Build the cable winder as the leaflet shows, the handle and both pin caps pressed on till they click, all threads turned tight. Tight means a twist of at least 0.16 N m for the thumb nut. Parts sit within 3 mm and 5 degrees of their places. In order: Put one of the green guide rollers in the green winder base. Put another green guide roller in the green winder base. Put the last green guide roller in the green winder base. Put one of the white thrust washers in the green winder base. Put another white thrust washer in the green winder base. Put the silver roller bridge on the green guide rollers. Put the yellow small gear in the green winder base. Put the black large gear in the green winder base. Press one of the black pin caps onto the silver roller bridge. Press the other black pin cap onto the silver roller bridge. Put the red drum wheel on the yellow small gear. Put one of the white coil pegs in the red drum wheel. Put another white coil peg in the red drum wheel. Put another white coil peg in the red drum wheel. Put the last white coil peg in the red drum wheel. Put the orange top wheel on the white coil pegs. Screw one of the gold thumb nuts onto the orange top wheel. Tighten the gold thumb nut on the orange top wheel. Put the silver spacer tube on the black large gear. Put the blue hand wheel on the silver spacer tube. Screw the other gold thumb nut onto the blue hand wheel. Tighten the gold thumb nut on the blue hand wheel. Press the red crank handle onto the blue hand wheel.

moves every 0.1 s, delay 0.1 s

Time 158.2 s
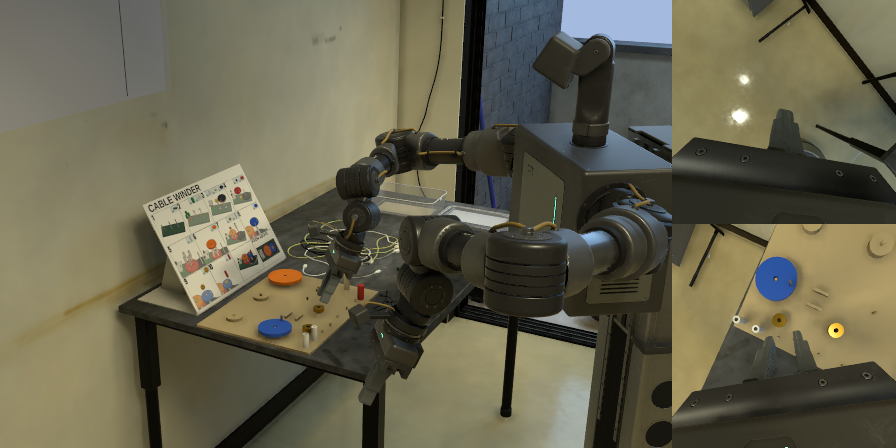C520 R491710694459591492481500598026e536637757 L513684544458591494487500599000e562605493

R490513474e481501475
R495511488
R499510496
hold
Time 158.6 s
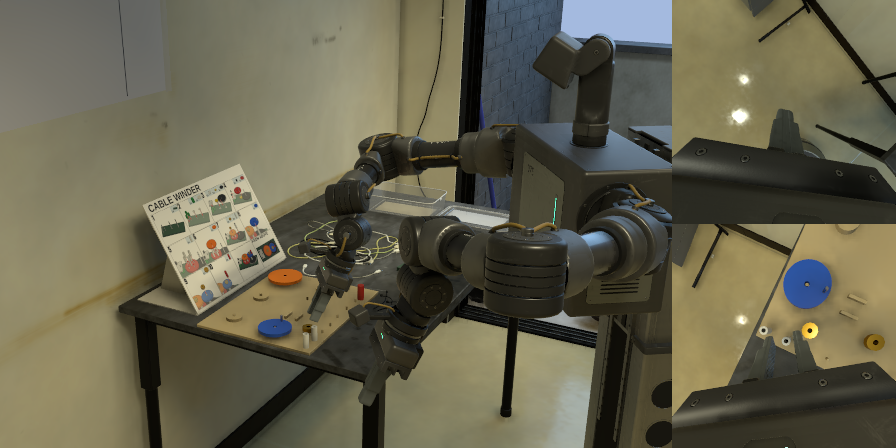C520 R487715682459591492481500598026e527638746 L513684544458591494487500599000e562605493

hold
hold
hold
R500500500
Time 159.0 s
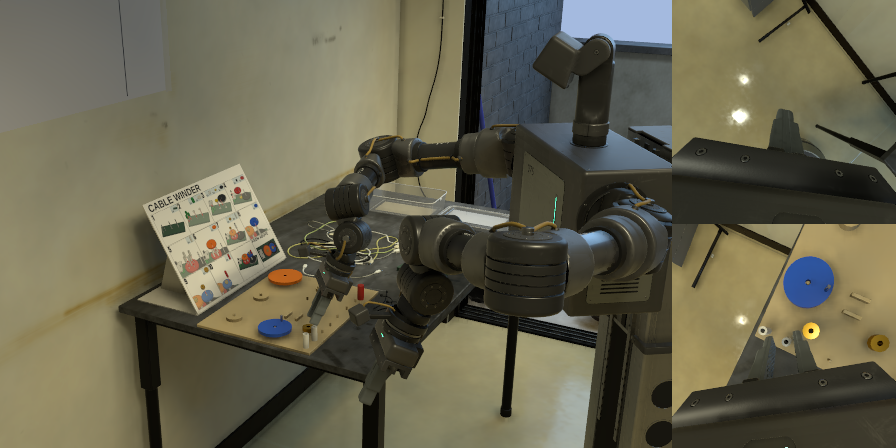C520 R487717682459591492481500598026e527639746 L513684544458591494487500599000e562605493

hold
hold
R501506500
R501513501
R501517501
